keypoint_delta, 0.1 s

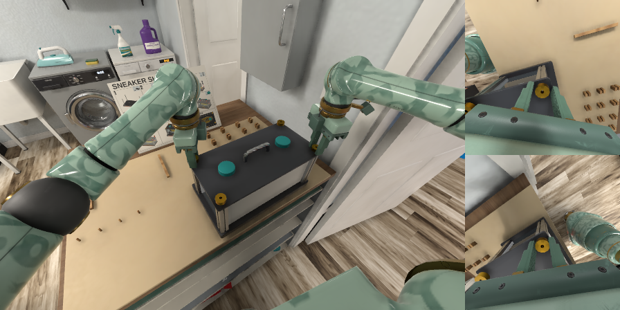R 256 365 403, 0 100 0, 23 0 -97, 26. L -111 365 356, 0 100 0, -6 0 100, 35. Base. Head -20 45. Camera 1418, 0 70 71, 100 0 0

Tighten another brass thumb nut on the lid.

R500501501486499510514499489 L500502500490499502514499496 B500500500 E500500
